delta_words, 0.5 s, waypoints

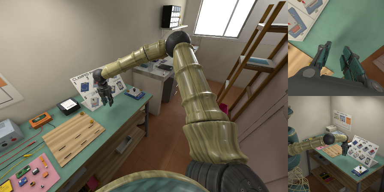R -279 531 586, 0 100 1, 98 0 -18, 38. Base. Camera 634, 0 62 78, 100 0 0

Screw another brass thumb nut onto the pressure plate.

R left 86 down 13 near 87 tipnear 1 ccw 39 B500500500
